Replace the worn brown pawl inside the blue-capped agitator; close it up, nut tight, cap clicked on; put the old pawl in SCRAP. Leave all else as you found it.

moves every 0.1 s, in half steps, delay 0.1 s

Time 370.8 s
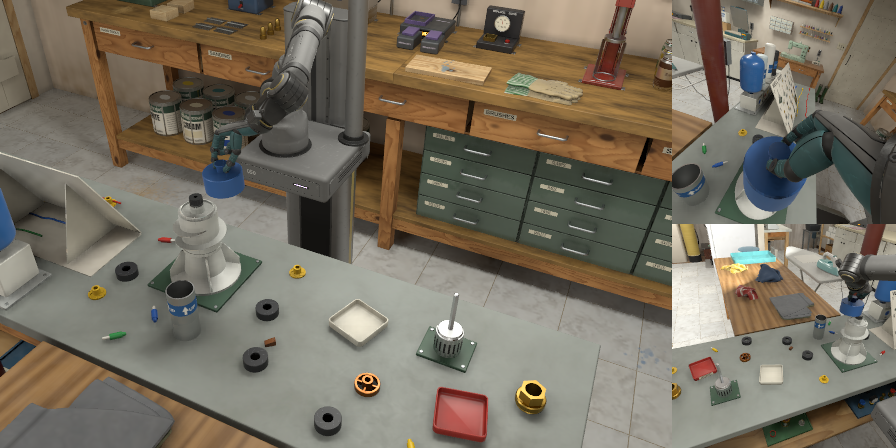C537 R439671537470586460420500561008t513524604i513553605m505538553e490619618

R411552521500524500500
R443560515t501516495i503483494
R471558508t501517494i503482493
R489540505
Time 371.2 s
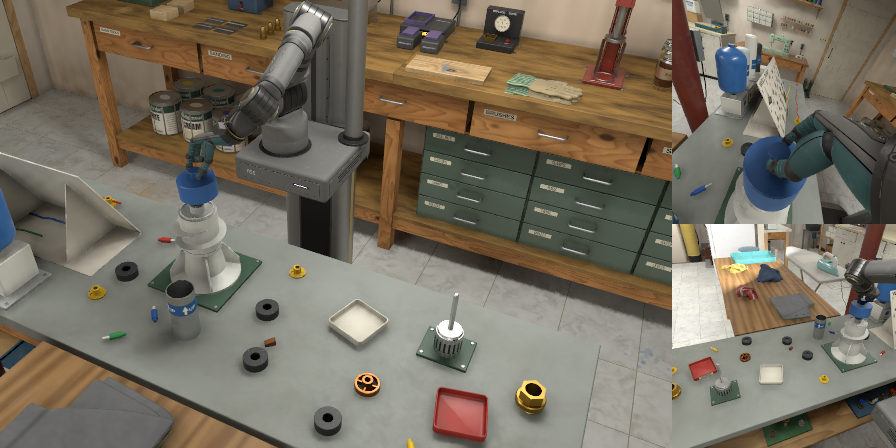C537 R428680540466586463427500569008t513524604i513553605m505538553e490622612

R496522502t502515495i503484494
Rt501509498i502490497
Rt501507499i502492498
Rt500507498
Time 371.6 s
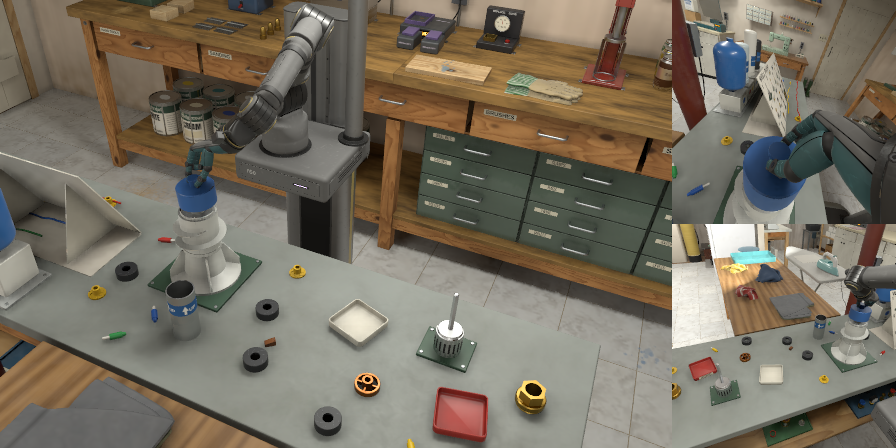C537 R427683540466586463427500569010t513523604i513553605m505538553e491623612

Rt501508498i501492498
R496506502
R494516500
R492526501
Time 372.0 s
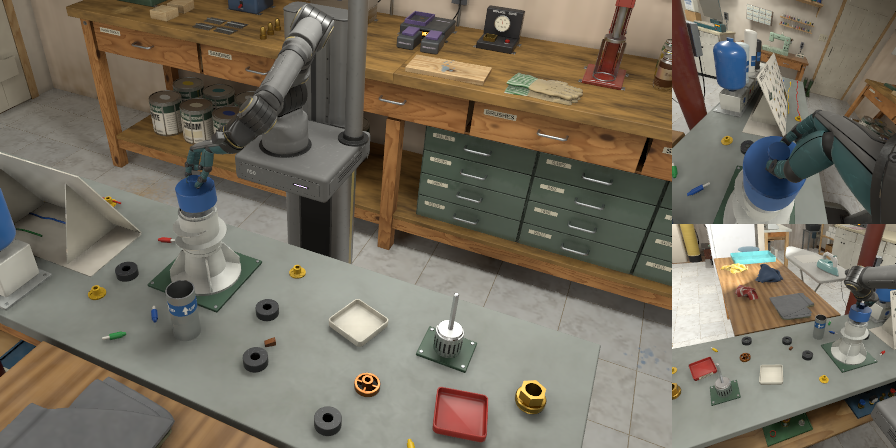C537 R427684540466586463427500569010t513523604i514553606m505538553e491623611

R494528500
R496524502
R498520501
R498520501
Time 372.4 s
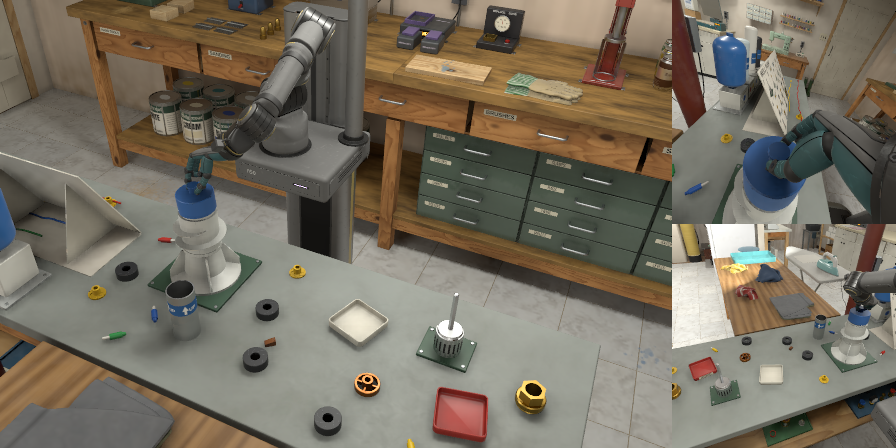C537 R426688540466586463427500569010t513523604i514553606m505538553e491624610

R498520501
R498520501
R496524500t501510498i501490497
R495526498t501512497i501488496
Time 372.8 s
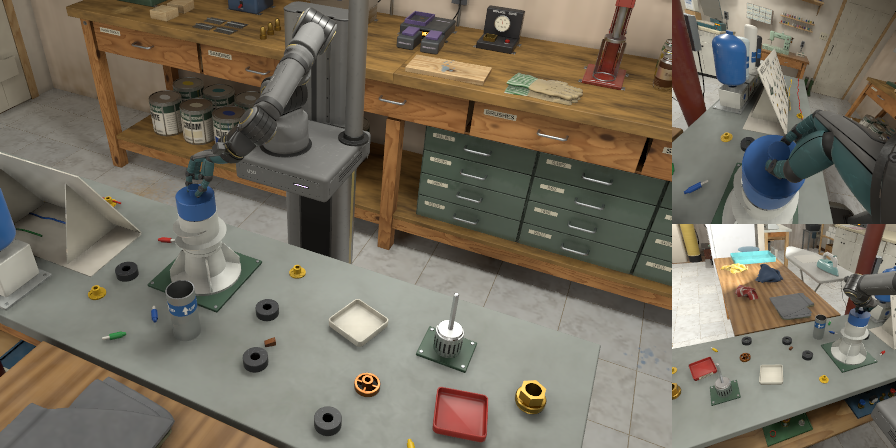C537 R427690540465586463427500568010t514523604i514552605m505538553e492624609

R495524498t500514496i501486495
Rt500516495i501485494
Rt500519495i502483494
Rt500520494i502483493
hold
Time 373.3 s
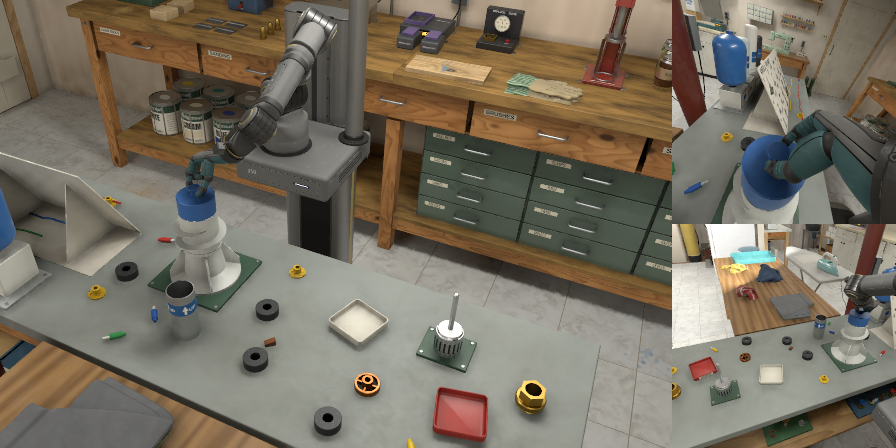C537 R427690541465586462427501568009t515522604i514551605m505538553e492624609

hold
R496516495
R497508497
R497500497
R497494497
hold
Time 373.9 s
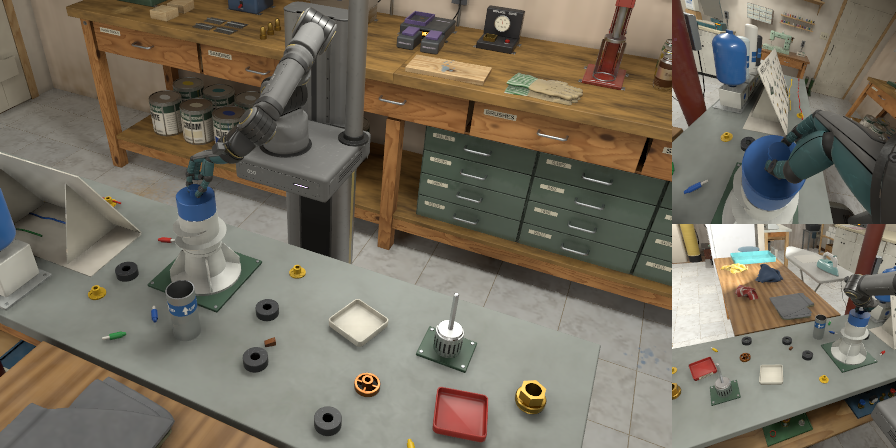C537 R427690540466586463427500568009t514523604i513551605m505538553e492624610

hold
Rt503517495i503485494
Rt503519494i503483493
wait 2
R498496501500502500500t502510498i502491497
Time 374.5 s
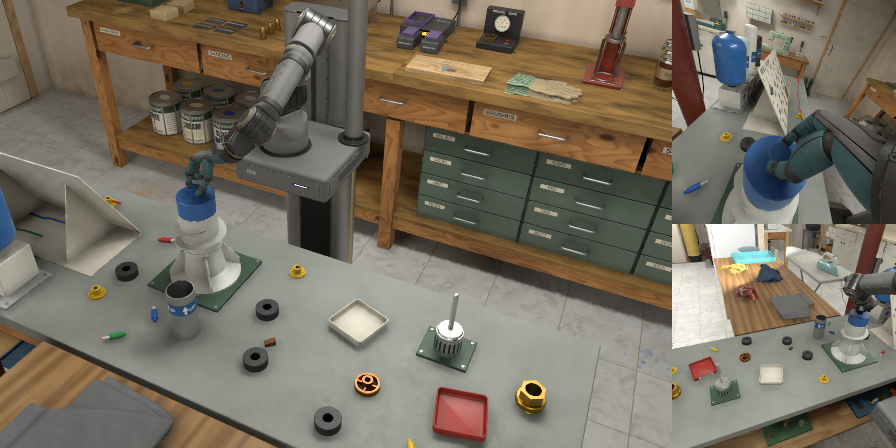C537 R426690540466586463427500569009t512523604i513551605m505538553e492624609

Rt501500500i501500500
Rt500499500i500501500
Rt500499500i500501500
Rt501498500i500501500
R498494501t501498500i500502500
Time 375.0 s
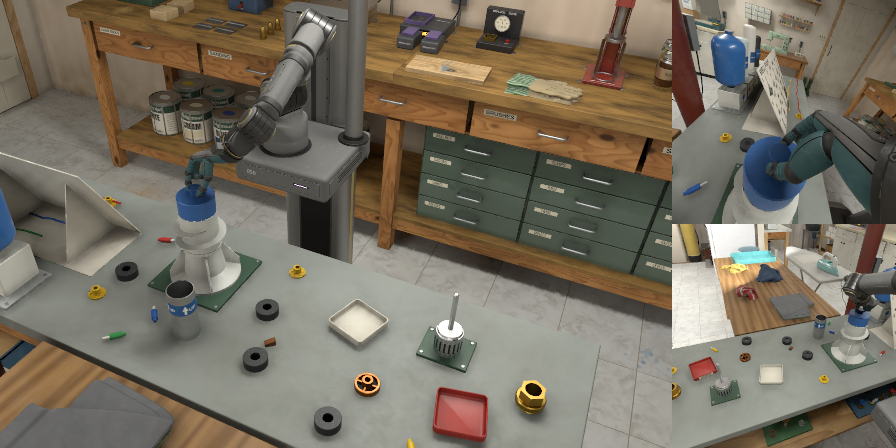C537 R426689540465586464428500569013t511521604i513554605m505538553e492624609

R500474500t501492500i500510500m500499504
R504452494500498500500t501490500i499511500m500500505
R528450469500488500500t501492500m500500505
R554462441500478500500t501498500i500504500m500500505
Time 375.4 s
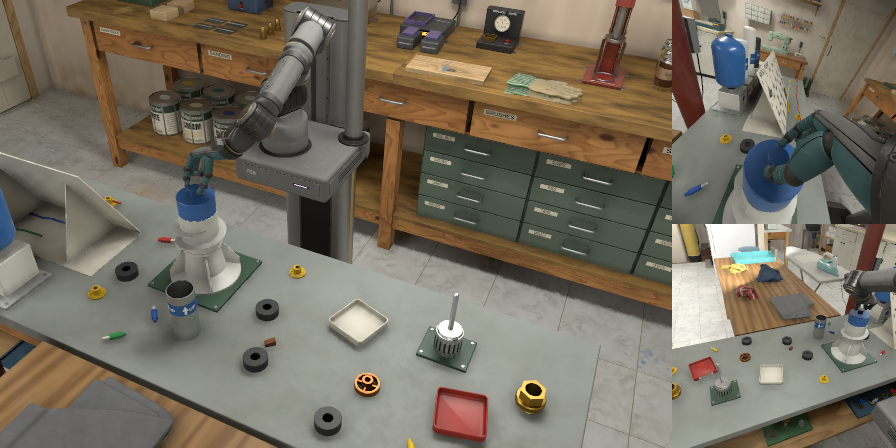C537 R427684540465586463427500569025t512513604i513563605m505537557e491623611

R573498420500470500500t500501500m500499504
R579534413500466500500t500502500m500499504
R576566417500464500500
R572584423500462500500
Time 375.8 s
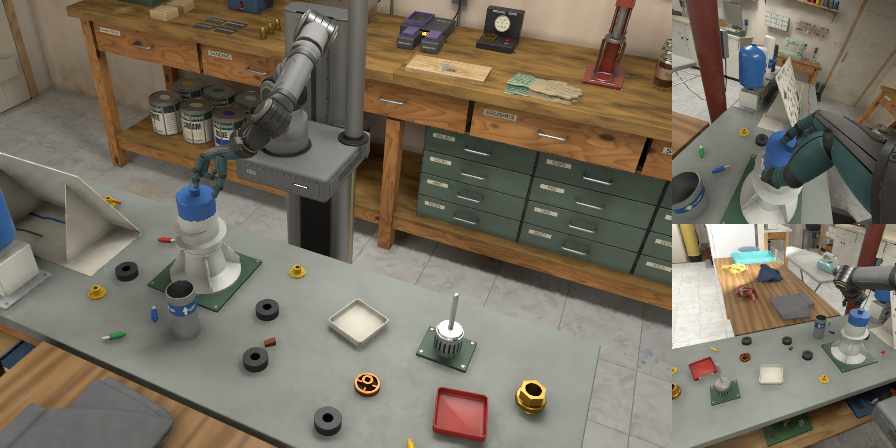C537 R439685527472586458417500556026t513512604i513565605m505536562e495627607

R568594429499464498500
R563602433499464498500
R559604434499466498500
R556606436500464500500
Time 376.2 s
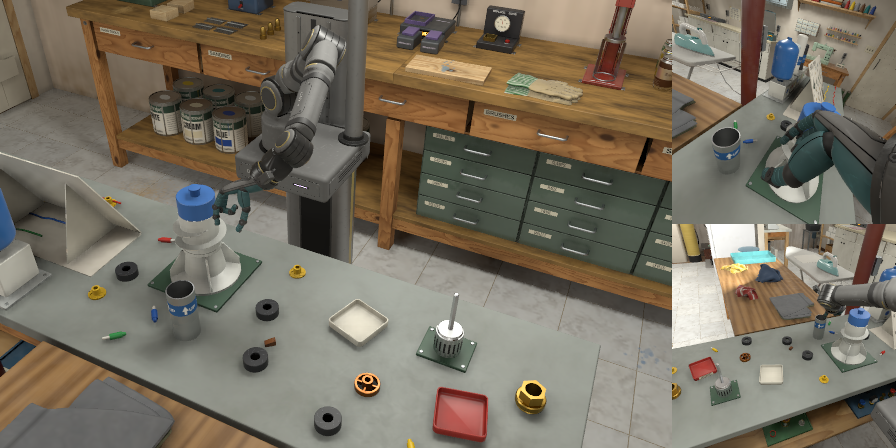C537 R451700515481587454407500538025t513513604i513565605m505536562e499635600

R557608438500466500500
R557608438499466498500
R557608438499466498500
R555606439499466498500
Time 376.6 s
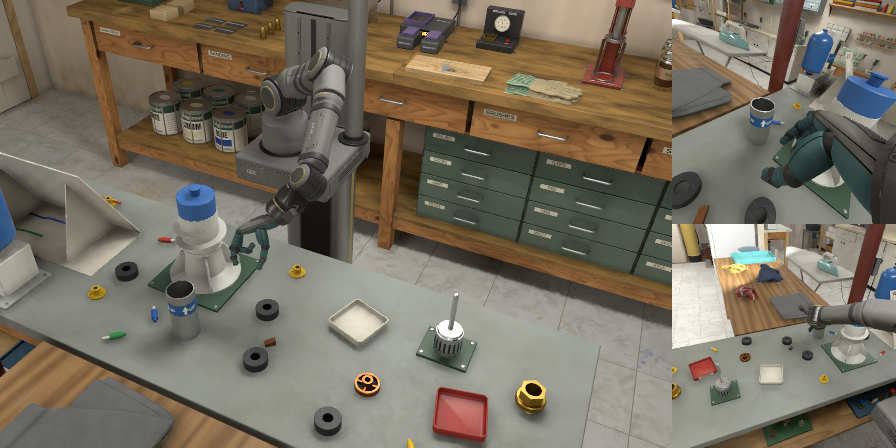C537 R461718504490587451402500519025t513513604i513565605m505536562e502646593

R550594447499470498500
R541576457499474498500
R523546473
R512522487
